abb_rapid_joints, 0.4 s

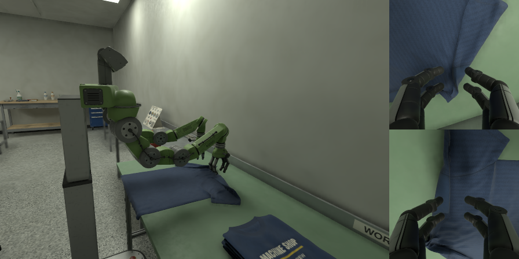R joints -6 33 34 49 112 157 -63, 630 -140 920, -1 0 -100, -100 -1 1, 40, tips 18 -28 146, 18 28 146, -18 28 146, -18 -28 147. L joints -8 39 31 43 119 148 10, 649 122 922, 0 0 -100, 45 89 0, 39, tips 18 28 147, 18 -28 147, -18 -28 146, -18 27 147. Torso joints 659. Base. Camera -68 -1086 1435, 47 85 -22, 88 -48 3
T_ROB_R: MoveAbsJ [-6.1,33.3,33.7,49.1,111.7,157.4,-62.8], vmax, fine, tool0;
T_ROB_R: g_MoveTo 39.7;
T_ROB_R: Set_thumb [18.4,-27.8,146.4];
T_ROB_R: Set_index [18.4,27.9,146.4];
T_ROB_R: Set_middle [-18.4,27.8,146.4];
T_ROB_R: Set_ring [-18.4,-27.9,146.5];
T_ROB_L: MoveAbsJ [-7.7,38.6,31.4,43.1,119.4,148.3,10.2], vmax, fine, tool0;
T_ROB_L: g_MoveTo 39.3;
T_ROB_L: Set_thumb [18.3,27.7,146.6];
T_ROB_L: Set_index [18.4,-27.6,146.8];
T_ROB_L: Set_middle [-18.4,-27.9,146.5];
T_ROB_L: Set_ring [-18.4,27.4,146.8];
Set_torso [659.0];
Set_base [0.0,0.0,0.0];

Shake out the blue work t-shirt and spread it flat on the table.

T_ROB_R: MoveAbsJ [-6.5,33.7,33.1,49.4,112.0,157.2,-62.2], vmax, fine, tool0;
T_ROB_R: Set_thumb [18.4,-27.8,146.5];
T_ROB_R: Set_index [18.4,28.4,146.3];
T_ROB_R: Set_middle [-18.4,27.9,146.3];
T_ROB_R: Set_ring [-18.4,-27.6,146.4];
T_ROB_L: MoveAbsJ [-7.7,38.3,31.9,42.7,119.6,148.1,9.8], vmax, fine, tool0;
T_ROB_L: g_MoveTo 39.8;
T_ROB_L: Set_thumb [18.3,27.9,146.6];
T_ROB_L: Set_index [18.4,-28.0,146.9];
T_ROB_L: Set_middle [-18.4,-28.4,146.5];
T_ROB_L: Set_ring [-18.4,27.8,146.9];
Set_base [-0.2,0.1,0.0];
